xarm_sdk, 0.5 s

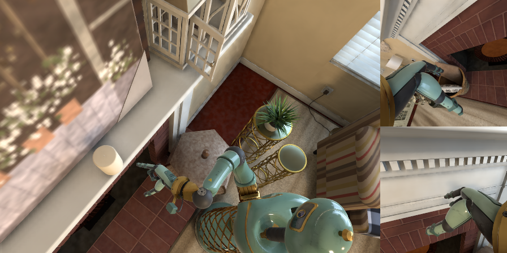R 468 -227 1341, 77 3 -64, 14 -98 13, 52, tips 15 -2 104, 18 92 103, 5 33 54. L 503 186 1252, 0 0 -100, -100 0 0, 81, tips 13 10 103, 18 -89 104, 3 -90 105. Camera 415 -85 2100, -14 -37 -92, -98 16 9
right.set_servo_cartesian([467.9, -227.0, 1340.7, 168.7, -49.6, 17.0])
right.set_gripper_position(551)
right.move_thumb(14.6, -2.2, 104.3)
right.move_index(17.9, 91.9, 103.1)
right.move_middle(4.6, 33.3, 53.7)
left.set_servo_cartesian([503.4, 185.6, 1251.7, 179.7, 0.0, -90.0])
left.set_gripper_position(850)
left.move_thumb(12.7, 10.3, 103.3)
left.move_index(17.8, -89.0, 104.3)
left.move_middle(3.5, -89.5, 105.3)

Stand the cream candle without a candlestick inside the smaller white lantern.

right.set_servo_cartesian([418.8, -211.7, 1458.0, -47.3, -87.6, -130.2])
right.set_gripper_position(552)
right.move_thumb(14.6, -2.3, 104.3)
right.move_index(17.8, 92.0, 103.3)
right.move_middle(4.6, 33.3, 53.6)
left.set_servo_cartesian([503.2, 185.6, 1251.8, 179.8, 0.0, -90.0])
